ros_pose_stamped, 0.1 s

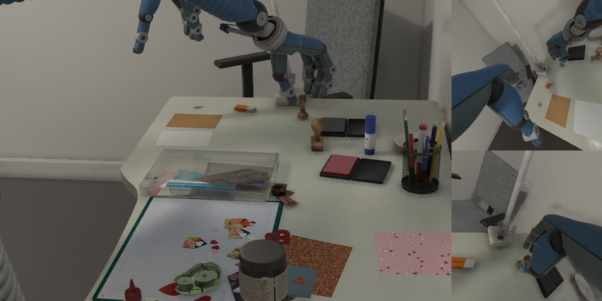R 1018 -104 826, 17 1 -98, 98 6 17, 42, tips 27 41 198, 37 109 199, 7 108 200, -22 108 194. L 762 150 972, 0 0 -100, -100 0 0, 154, tips 26 17 196, 37 -167 199, 7 -168 200, -22 -169 194. Camera -228 -1596 1520, 51 76 -41, 82 -57 -5
right_pose: {position: {x: 1.0182, y: -0.1040, z: 0.8258}, orientation: {x: 0.683, y: 0.726, z: 0.064, w: 0.060}}
right_gripper: {position: 0.0415}
right_thumb: {thumb_x: 0.0265, thumb_y: 0.0412, thumb_z: 0.1978}
right_index: {index_x: 0.0367, index_y: 0.1089, index_z: 0.1995}
right_middle: {middle_x: 0.0070, middle_y: 0.1084, middle_z: 0.1996}
right_ring: {ring_x: -0.0218, ring_y: 0.1081, ring_z: 0.1936}
left_pose: {position: {x: 0.7620, y: 0.1497, z: 0.9723}, orientation: {x: 0.707, y: -0.707, z: 0.000, w: 0.000}}
left_gripper: {position: 0.1536}
left_thumb: {thumb_x: 0.0264, thumb_y: 0.0173, thumb_z: 0.1964}
left_index: {index_x: 0.0371, index_y: -0.1670, index_z: 0.1985}
left_middle: {middle_x: 0.0071, middle_y: -0.1677, middle_z: 0.1996}
left_ring: {ring_x: -0.0221, ring_y: -0.1686, ring_z: 0.1937}

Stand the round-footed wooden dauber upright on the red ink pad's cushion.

right_pose: {position: {x: 1.0174, y: -0.1029, z: 0.8034}, orientation: {x: 0.672, y: 0.736, z: 0.048, w: 0.062}}
right_gripper: {position: 0.0311}
right_thumb: {thumb_x: 0.0266, thumb_y: 0.0452, thumb_z: 0.1978}
right_index: {index_x: 0.0367, index_y: 0.1049, index_z: 0.1995}
right_middle: {middle_x: 0.0070, middle_y: 0.1034, middle_z: 0.1996}
right_ring: {ring_x: -0.0218, ring_y: 0.1031, ring_z: 0.1936}
left_pose: {position: {x: 0.7616, y: 0.1495, z: 0.9722}, orientation: {x: 0.707, y: -0.707, z: -0.001, w: 0.000}}
